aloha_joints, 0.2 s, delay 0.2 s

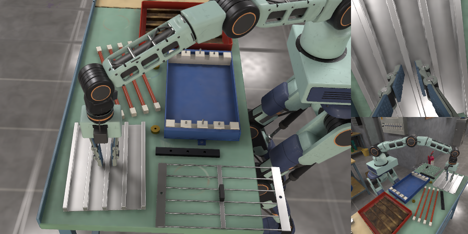R joints -30 72 -5 39 6 69 112, 638 331 21, 0 1 -100, -100 -8 0, 25. Torso joints 329. Base. Camera 476 982 941, -2 -66 -75, -100 -2 4
[-0.527, 1.262, -0.094, 0.681, 0.102, 1.202, 1.956, 0.18, 0.329, 0.000, 0.000, 0.000]

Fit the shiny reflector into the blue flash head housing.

[-0.527, 1.259, -0.094, 0.683, 0.102, 1.201, 1.956, 0.00, 0.329, 0.000, 0.000, 0.000]
